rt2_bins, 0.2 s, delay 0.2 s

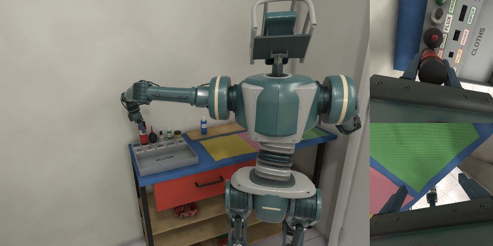R 530 -221 102, 0 0 -100, 0 -100 0, 110. L 247 681 129, 14 -22 -97, -83 -55 0, 45. Base. Camera -948 68 685, 89 27 -37, 27 -96 -6

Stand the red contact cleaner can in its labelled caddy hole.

0 128 128 128 128 128 128 0 129 128 127 128 128 128 163 128 128 128
